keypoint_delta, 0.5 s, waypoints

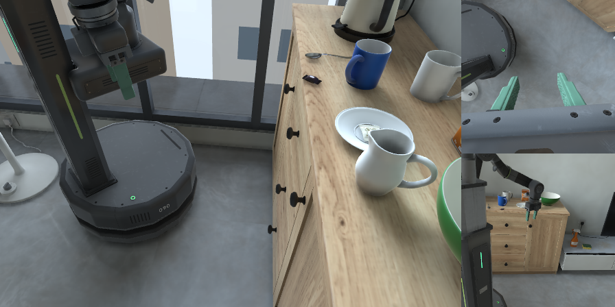R -192 321 516, 7 99 7, 53 2 -85, 58. Camera 1218, 2 69 72, 100 -3 0

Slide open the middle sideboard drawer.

R611642538560483534526495519
